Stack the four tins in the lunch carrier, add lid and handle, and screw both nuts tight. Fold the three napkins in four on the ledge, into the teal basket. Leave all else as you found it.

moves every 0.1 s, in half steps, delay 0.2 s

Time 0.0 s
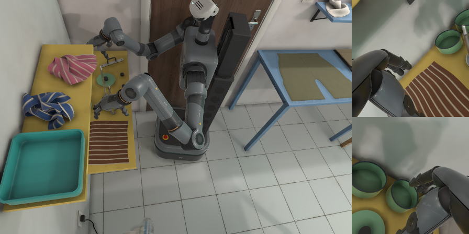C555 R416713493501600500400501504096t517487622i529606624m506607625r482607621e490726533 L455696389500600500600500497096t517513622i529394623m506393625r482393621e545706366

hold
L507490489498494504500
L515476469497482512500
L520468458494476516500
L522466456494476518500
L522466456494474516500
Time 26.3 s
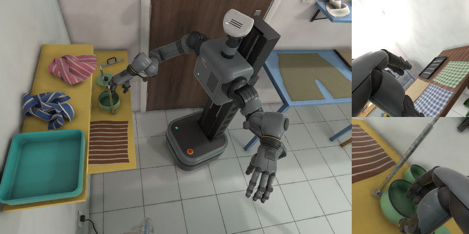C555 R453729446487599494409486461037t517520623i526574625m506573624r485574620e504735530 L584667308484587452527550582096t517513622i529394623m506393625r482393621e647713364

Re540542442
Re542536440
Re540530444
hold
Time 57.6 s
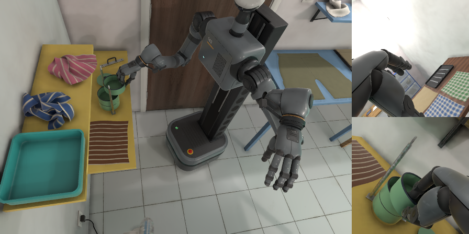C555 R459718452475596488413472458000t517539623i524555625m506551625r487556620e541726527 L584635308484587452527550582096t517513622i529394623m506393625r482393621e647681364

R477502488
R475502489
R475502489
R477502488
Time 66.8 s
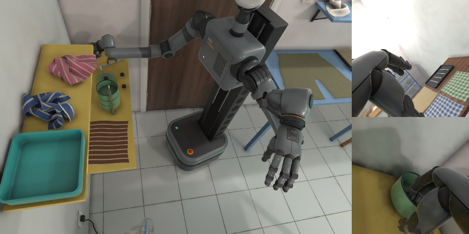C555 R395744522481598507409479537037t517520623i526573624m506574625r485574621e514713527 L584635308484587452527550582096t517513622i529394623m506393625r482393621e647681364

hold
Rt500504500i500496500m500495500r500496500
hold
Rt500504500i500495500m500495500r500496500
Rt500503500i500496500m500495500r500496500
Rt500503500i500496500m500495500r500496500
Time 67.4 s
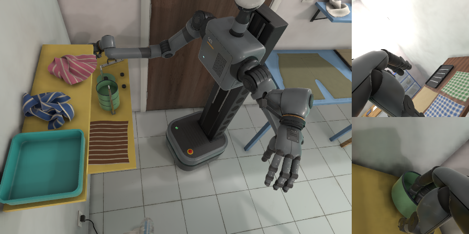C555 R395745522480598507409479537030t517523623i526570625m506570625r485571621e514713527 L584635308484587452527550582096t517513622i529394623m506393625r482393621e647681364

Rt500503500i500496500m500495500r500496500
Rt500503500i500496500m500495500r500496500
Rt500503500i500495500m500495500r500496500
Rt500503500i500495500m500495500r500496500
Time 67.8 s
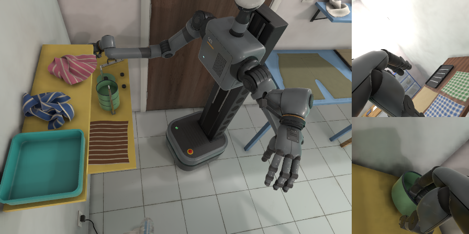C555 R395745522480598507409479537022t517526623i525565625m506564625r486566621e514713527 L584635308484587452527550582096t517513622i529394623m506393625r482393621e647681364

Rt500504500i500495500m500495500r500496500
Rt500504500i500501500m500495500r500496500
Rt500504500m500495500r500496500
Rt500504500m500495500r500495500
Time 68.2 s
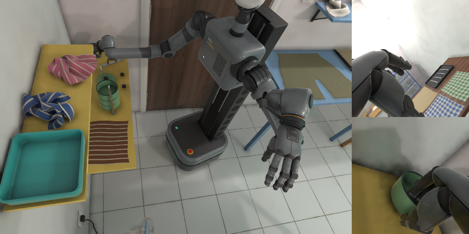C555 R395744522480598507409479537012t517530623i525560625m506558625r486561621e514713527 L584635308484587452527550582096t517513622i529394623m506393625r482393621e647681364

Rt500504500m500496500r500501500
Rt500504500
Rt500504500
Rt500504500
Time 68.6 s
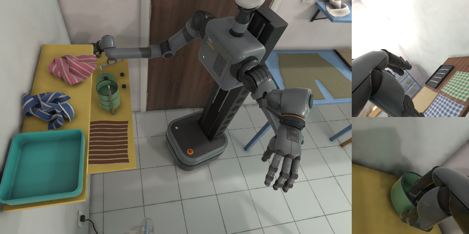C555 R395744522480598507409479537007t517534623i525563625m506553625r486558621e514713527 L584635308484587452527550582096t517513622i529394623m506393625r482393621e647681364

Rt500503499i500497499m500498499
R500502500t501512496i499492498m500495498r500498500
Rt502519492i499489496m500493496r500497499
Ri499491497m500492496
Rt502518493i499491497m500491496r500498499
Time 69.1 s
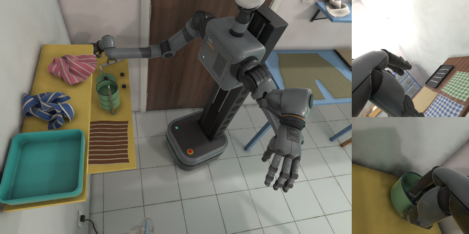C555 R395745522481598507409479537000t517539623i525559624m506552625r486560621e514713527 L584635308484587452527550582096t517513622i529394623m506393625r482393621e647681364

Rt502516494i499492498
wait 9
R502492498
R502486498
R502482498
R502480496
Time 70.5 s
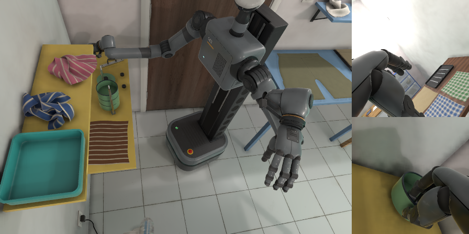C555 R395744522481598507409479537000t517540623i524557624m506552625r486558620e514713527 L584635308484587452527550582096t517513622i529394623m506393625r482393621e647681364

R509474491502498502500
R514468483504496504500t502519492i499490496m500490495
R516466479505494507500t502522490i499489495m500489494
R516466479505496507500t503525488i499487494r500498500e511506509
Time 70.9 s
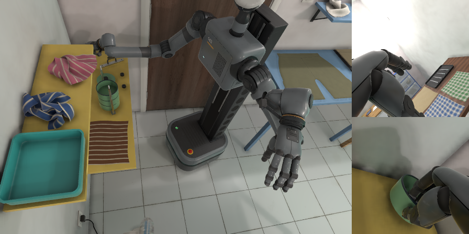C555 R397739521480598508409478536000t517540623i524558624m506552625r486558620e515714528 L584635308484587452527550582096t517513622i529394623m506393625r482393621e647681364

R516468479504496504500m500489493
R518468480504494504500t503524489m500488493r500497499
R533470473502490502500r500497499
R547474469500486502500
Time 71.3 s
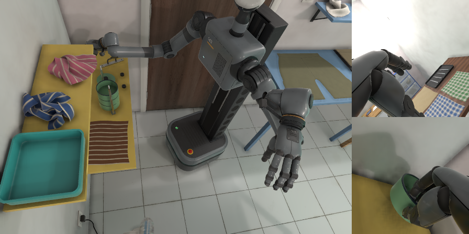C555 R400732517475596510409473532000t517540622i524557624m506552625r486558621e518715529 L584635308484587452527550582096t517513622i529394623m506393625r482393621e647681364

R554474465500484500500
R556474465502484500500
R556476465500484500500
R556476465500484500500
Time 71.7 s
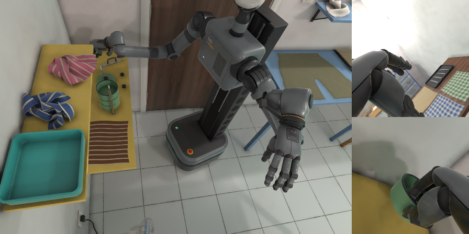C555 R410726510473596508407472522000t517540622i524557624m506551625r487557620e525719531 L584635308484587452527550582096t517513622i529394623m506393625r482393621e647681364

R554476465500484500500
R554476465500484498500
R556476465500484498500
R556474465500484500500
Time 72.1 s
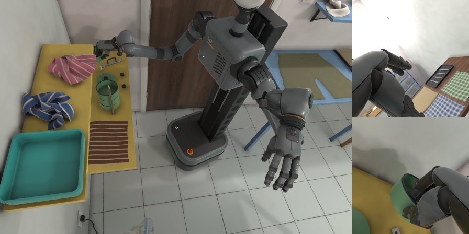C555 R422721502472596505405472511000t517540622i524557624m506551625r487557620e531722532 L584635308484587452527550582096t517513622i529394623m506393625r482393621e647681364

R556476463500484500500e523506510
R554478461500484500500
R554480463500482500500
R554480463500482500500
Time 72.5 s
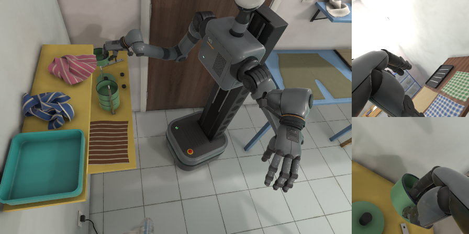C555 R434716495472596501404472500000t517540622i524557624m506551625r487557620e537723534 L584635308484587452527550582096t517513622i529394623m506393625r482393621e647681364

R554478461500482500500
R554480461500482498500
R554480461500482498500
R552480461500484500500
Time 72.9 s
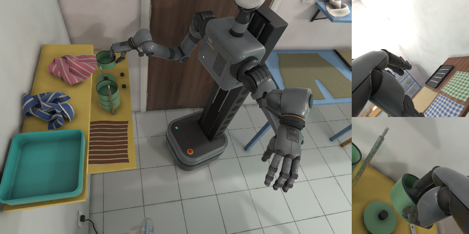C555 R445712486472596498405472487000t517540622i524557624m506551625r487557620e541724534 L584635308484587452527550582096t517513622i529394623m506393625r482393621e647681364

R549482457500486500500
R545486452500486500500t502523490r500497499
R543488448500488500500
R539490448500488500500
